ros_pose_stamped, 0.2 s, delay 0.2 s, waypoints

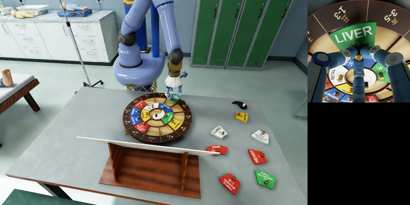R 278 300 77, 0 -2 -100, 95 31 -1, 7, tips 0 -11 146, 10 6 146, -10 6 146. Base. Camera 1004 338 659, -74 -15 -65, -17 98 -3
pose: {position: {x: 0.2779, y: 0.3005, z: 0.0767}, orientation: {x: 0.589, y: 0.808, z: -0.010, w: 0.005}}
gripper: {position: 0.0070}
thumb: {thumb_x: 0.0000, thumb_y: -0.0114, thumb_z: 0.1462}
index: {index_x: 0.0100, index_y: 0.0058, index_z: 0.1463}
middle: {middle_x: -0.0099, middle_y: 0.0057, middle_z: 0.1460}
base: {forward: 0.0000, left: 0.0000, turn_left: 0.000}

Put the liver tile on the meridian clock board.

pose: {position: {x: 0.2781, y: 0.2761, z: 0.0567}, orientation: {x: 0.613, y: 0.790, z: -0.016, w: 0.005}}
gripper: {position: 0.0000}
thumb: {thumb_x: 0.0000, thumb_y: -0.0037, thumb_z: 0.1423}
index: {index_x: 0.0001, index_y: -0.0002, index_z: 0.1404}
middle: {middle_x: -0.0001, middle_y: -0.0002, middle_z: 0.1402}
base: {forward: 0.0004, left: 0.0000, turn_left: 0.001}
